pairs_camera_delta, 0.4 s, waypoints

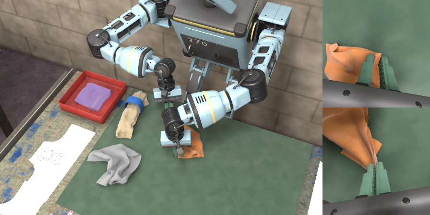R 36 33 1664, 10 91 41, -99 14 -5, 3. L 70 179 1552, 15 65 75, -99 7 14, 13. Base. Camera 2158, -3 -66 -75

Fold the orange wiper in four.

R: position x=+0 y=+1 z=+0 rotation rx=+0.1 ry=+0.0 rz=+0.0 grip=-2 | L: position x=+6 y=+2 z=+2 rotation rx=-0.1 ry=-0.2 rz=+0.3 grip=-4 | base forward=+0 left=+0 turn_left=+0.0
